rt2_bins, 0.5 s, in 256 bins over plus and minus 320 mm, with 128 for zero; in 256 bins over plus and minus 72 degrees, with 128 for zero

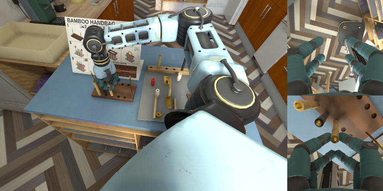R 460 -251 122, 0 1 -100, -28 -96 -1, 8, tips 18 -12 131, 19 12 131, -19 5 128, -19 -5 128. L 343 280 370, 0 0 -100, 0 -100 0, 40, tips 19 28 131, 19 -28 131, -19 -28 131, -19 28 131. Base. Head -51 54. Camera 100 -56 568, 37 -45 -81, -77 -63 0

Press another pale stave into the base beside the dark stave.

0 128 128 125 128 128 128 255 128 128 128 128 128 128 128 128 128 128 128 128 128 128 128 128 128 128 163 128 128 128 128 128 128 128 128 128 128 128 128 128 128 128 128 128
